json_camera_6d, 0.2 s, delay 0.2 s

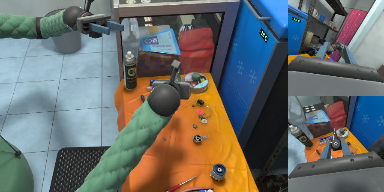R 110 -48 930, 27 -29 92, 96 6 -27, 30. L -97 -214 884, 74 33 -58, -67 33 -67, 50. Camera 1336, 0 -70 -72
{"right": {"position": [0.110, -0.048, 0.930], "rotation": [-0.027, -0.955, -0.297, 0.962, 0.057, -0.269], "gripper": 0.030}, "left": {"position": [-0.097, -0.214, 0.884], "rotation": [0.026, -0.884, -0.467, -0.669, 0.331, -0.665], "gripper": 0.050}}

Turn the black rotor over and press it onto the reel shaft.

{"right": {"position": [0.087, 0.001, 0.881], "rotation": [-0.218, -0.819, -0.531, 0.976, -0.176, -0.129], "gripper": 0.000}, "left": {"position": [-0.041, -0.134, 0.861], "rotation": [-0.057, -0.935, -0.350, -0.788, 0.258, -0.559], "gripper": 0.046}}
